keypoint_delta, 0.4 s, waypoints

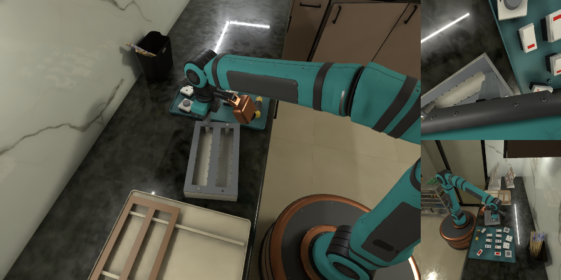R -29 627 516, 0 100 0, 44 0 90, 0. Base. Camera 692, -2 82 57, 100 3 0

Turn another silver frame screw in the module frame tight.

R501490500492499484508499516 B500500500
